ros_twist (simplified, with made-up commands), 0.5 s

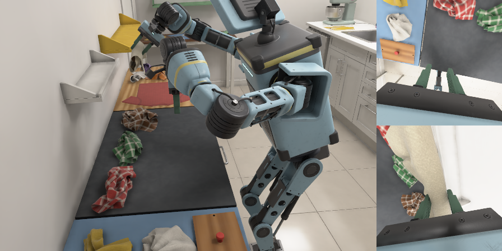R 596 -171 1277, 70 -2 -71, 71 1 70, 38. L 442 204 1159, 0 0 -100, 1 -100 0, 39. Base. Camera 449 1189 1600, -4 -88 -46, -100 7 -4

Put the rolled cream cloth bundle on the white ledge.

right_twist: {linear: {x: 0.000, y: 0.000, z: 0.000}, angular: {x: 0.00, y: 0.00, z: 0.00}}
right_gripper: {position: 0.033}
left_twist: {linear: {x: -0.001, y: 0.000, z: 0.000}, angular: {x: 0.00, y: 0.00, z: 0.00}}
left_gripper: {position: 0.039}
cmd_vel: {linear: {x: 0.043, y: 0.002}, angular: {z: 0.000}}
